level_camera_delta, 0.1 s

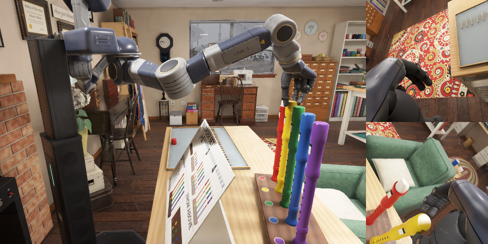R 346 141 696, 2 100 1, 85 -2 52, 36, tips 15 20 125, 24 71 125, 6 72 126, -10 43 56, -22 41 51. L -299 167 1440, 0 100 0, -90 -1 -44, 50, tips 15 -15 124, 23 -79 126, 7 -79 125, -10 -41 66, -21 -39 59. Base. Camera 496, 0 29 96, 100 1 0

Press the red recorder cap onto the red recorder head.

R494464508500500500517t500493500i500510500m500509500r500498507l501498506 L500500500500500500499t500500500i500500500r500500499l500500500
